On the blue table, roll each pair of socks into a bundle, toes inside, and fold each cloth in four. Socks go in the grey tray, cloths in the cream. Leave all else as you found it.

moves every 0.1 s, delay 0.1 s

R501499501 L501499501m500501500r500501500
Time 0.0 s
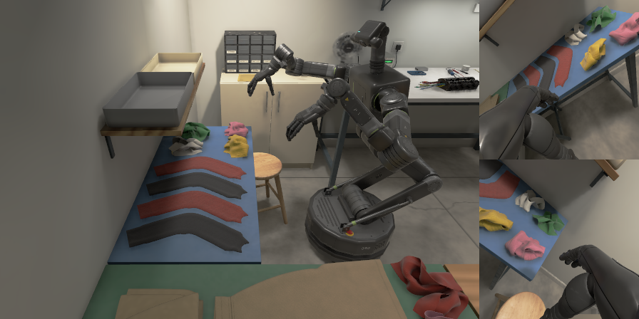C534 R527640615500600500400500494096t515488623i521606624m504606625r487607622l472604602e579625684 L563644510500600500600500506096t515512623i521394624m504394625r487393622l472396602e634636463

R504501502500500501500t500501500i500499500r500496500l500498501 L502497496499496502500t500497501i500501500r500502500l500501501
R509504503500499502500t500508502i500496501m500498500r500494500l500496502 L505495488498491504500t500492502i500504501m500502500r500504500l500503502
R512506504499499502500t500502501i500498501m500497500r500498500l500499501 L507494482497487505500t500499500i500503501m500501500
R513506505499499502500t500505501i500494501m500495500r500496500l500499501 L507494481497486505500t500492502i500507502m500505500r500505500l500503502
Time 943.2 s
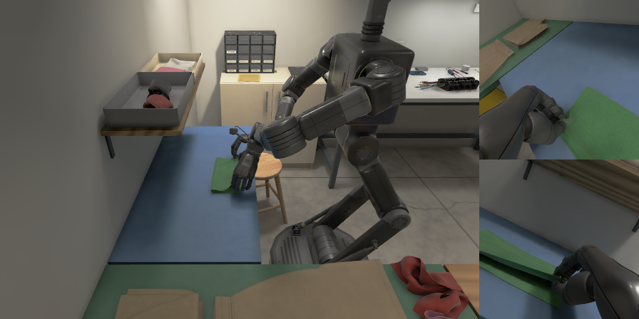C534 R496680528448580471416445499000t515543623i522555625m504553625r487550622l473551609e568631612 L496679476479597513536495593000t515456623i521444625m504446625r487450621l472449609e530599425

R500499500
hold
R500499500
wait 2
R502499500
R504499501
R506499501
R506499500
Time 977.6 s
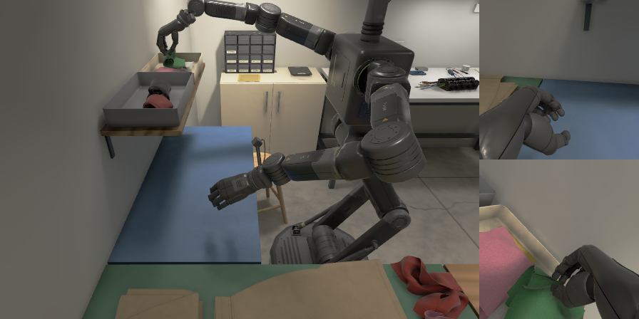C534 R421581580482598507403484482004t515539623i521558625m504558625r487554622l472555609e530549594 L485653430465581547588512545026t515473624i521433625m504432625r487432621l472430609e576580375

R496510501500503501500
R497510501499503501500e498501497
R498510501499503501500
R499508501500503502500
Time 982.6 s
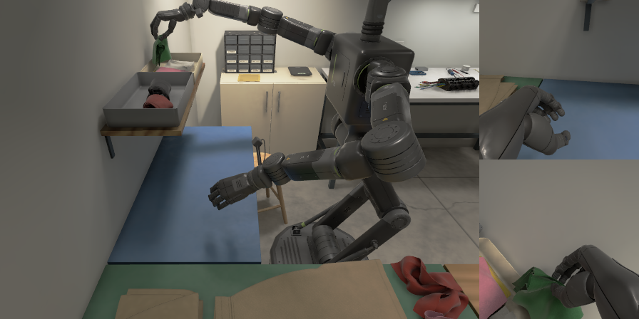C534 R415565579451586490420450467004t515539623i521558626m504558625r487554622l472555609e532552603 L485653430465581547588512545026t515473624i521433625m504432625r487432621l472430609e576579375

hold
R503500500499496502500
R504500501498492504500
R504501502498490504500
R504501502498490504500
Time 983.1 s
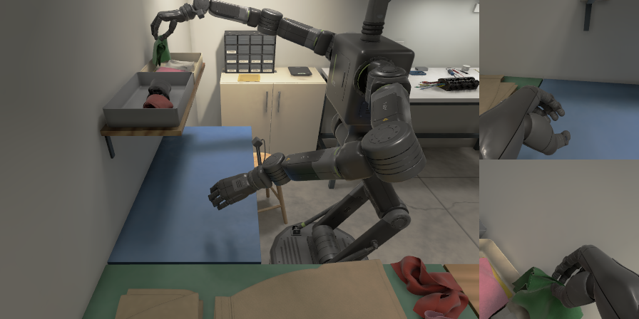C534 R415565579449585487422449464004t515539623i521558626m504558625r487554622l472555609e533555604 L485653430465581547588512545026t515473624i521433625m504432625r487432621l472430609e576579375

R504502500498490504500
R504502500498491504500
R503505500498494502500
R503509500
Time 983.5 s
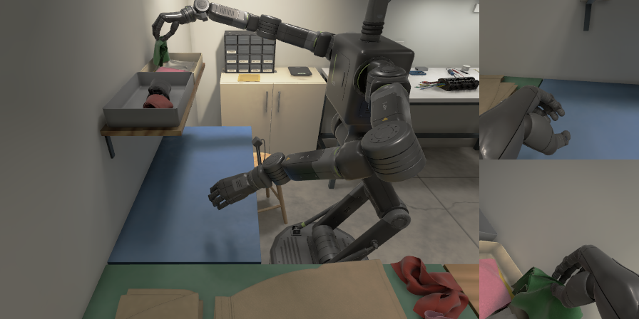C534 R416566579447581476432442454004t516539623i521559626m504558625r487554622l472555609e532560605 L485653430465581547588512545026t515473624i521433625m504432625r487432621l472430609e576579375

R503510500
R504510501500501500500
R507505501501503499500e509497512
R512501501501505498500
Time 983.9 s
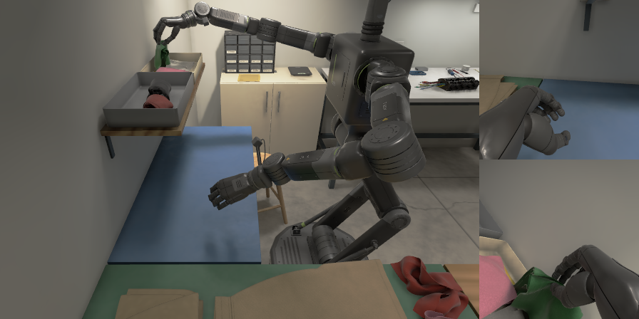C534 R417571578447581475433442453004t516539623i521559626m504558625r487554622l472555609e532563607 L485653430465581547588512545026t515473624i521433625m504432625r487432621l472430609e576579375

R515498500501507498500
R515500500501507498500
R515500500501508498500
R514501501502509497500
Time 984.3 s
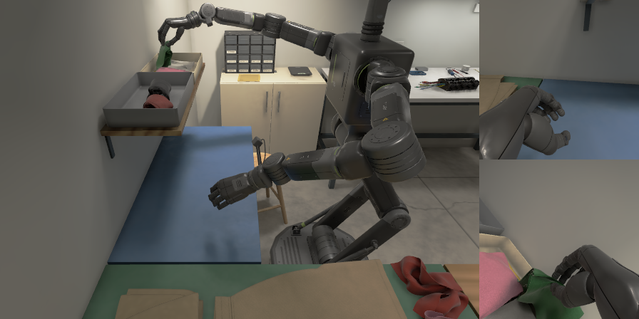C534 R422571579447583481428445459004t516539623i521559626m504558625r487554622l472555609e539558615 L485653430465581547588512545026t515473624i521433625m504432625r487432621l472430609e576579375

R514501501502509497500
R513501501501509497500
R509500501500506498500e508483501
Re503492499
